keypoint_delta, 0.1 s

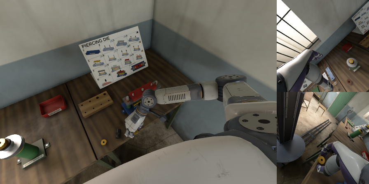R -16 649 220, 0 100 0, -72 0 -69, 37, tips 15 21 124, 24 72 125, 6 73 125, -10 40 66, -21 40 59. L -595 134 -3, 0 100 0, 41 0 -91, 96, tips 15 12 123, 21 -106 124, 4 -106 125, -13 -107 122, -28 -104 102. Base. Head -24 53. Camera 1514, 0 80 60, 100 0 0

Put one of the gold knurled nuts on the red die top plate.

R500500500495500495505500505t500504500i500495500m500496500r500500500l500500500 B500500500
